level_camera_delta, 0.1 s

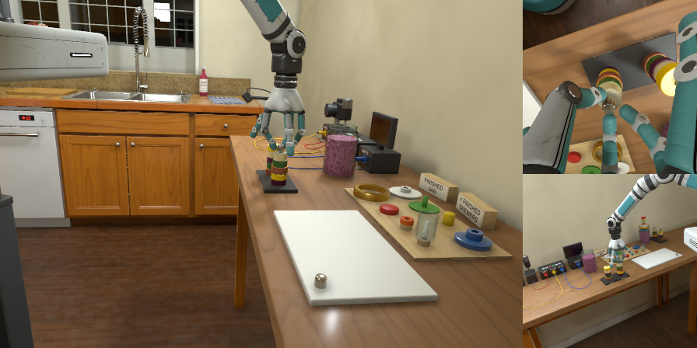R 64 218 976, 0 100 0, 89 0 45, 25, tips 0 -21 147, 103 -34 137, 12 17 147, -12 16 147, -104 -34 137. Camera 341, 2 30 95, 100 -5 0

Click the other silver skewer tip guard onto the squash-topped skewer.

R500491498500500500505t500497500i509497493m502502500r499502500l492497493
